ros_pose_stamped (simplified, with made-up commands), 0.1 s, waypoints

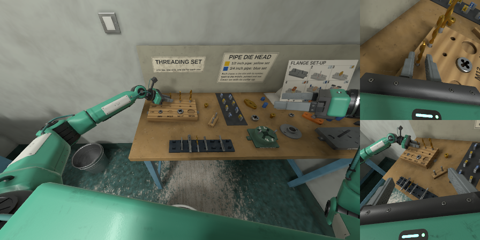R 493 -269 1170, 49 77 -41, 77 -60 -22, 110. L 749 175 927, 49 -71 -51, -82 -57 1, 22. Base. Head 9 47. Camera 134 12 1412, 67 11 -73, 16 -99 0
right_pose: {position: {x: 0.4931, y: -0.2687, z: 1.1699}, orientation: {x: -0.781, y: -0.312, z: -0.438, w: 0.318}}
right_gripper: {position: 0.1100}
left_pose: {position: {x: 0.7491, y: 0.1751, z: 0.9266}, orientation: {x: 0.771, y: -0.400, z: 0.438, w: 0.232}}
left_gripper: {position: 0.0221}
base: {forward: 0.0000, left: 0.0000, turn_left: 0.000}
head: {pan: 0.157, tilt: 0.822}

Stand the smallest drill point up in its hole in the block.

right_pose: {position: {x: 0.4925, y: -0.2679, z: 1.1704}, orientation: {x: -0.780, y: -0.312, z: -0.439, w: 0.317}}
left_pose: {position: {x: 0.7015, y: 0.1754, z: 0.9545}, orientation: {x: 0.820, y: -0.365, z: 0.380, w: 0.222}}
base: {forward: 0.0005, left: 0.0003, turn_left: 0.000}
head: {pan: 0.148, tilt: 0.808}
